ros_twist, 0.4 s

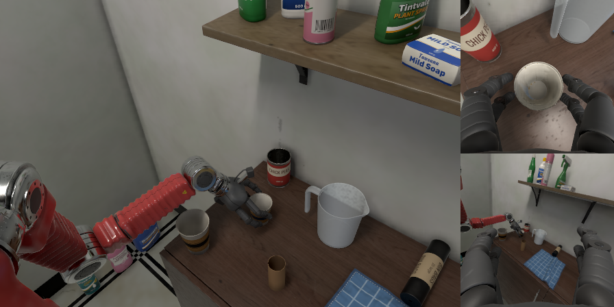R 373 -110 1304, 20 98 -7, 95 -18 26, 126, tips 18 -74 147, 18 74 147, -18 74 147, -18 -74 147. L 397 572 920, 61 12 -78, 19 -98 0, 79, tips 18 48 147, 18 -48 147, -18 -48 147, -18 48 147. Camera 359 -85 1721, -3 75 -66, 100 -4 -9

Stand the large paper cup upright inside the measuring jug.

right_twist: {linear: {x: 0.000, y: 0.000, z: 0.000}, angular: {x: 0.00, y: 0.00, z: 0.00}}
right_gripper: {position: 0.126}
right_thumb: {thumb_x: 0.000, thumb_y: 0.000, thumb_z: 0.000}
right_index: {index_x: 0.000, index_y: 0.000, index_z: 0.000}
right_middle: {middle_x: 0.000, middle_y: 0.000, middle_z: 0.000}
right_ring: {ring_x: 0.000, ring_y: 0.000, ring_z: 0.000}
left_twist: {linear: {x: -0.030, y: -0.007, z: 0.125}, angular: {x: 0.00, y: 0.00, z: 0.00}}
left_gripper: {position: 0.081}
left_thumb: {thumb_x: 0.000, thumb_y: 0.000, thumb_z: 0.000}
left_index: {index_x: 0.000, index_y: 0.000, index_z: 0.000}
left_middle: {middle_x: 0.000, middle_y: 0.000, middle_z: 0.000}
left_ring: {ring_x: 0.000, ring_y: 0.000, ring_z: 0.000}
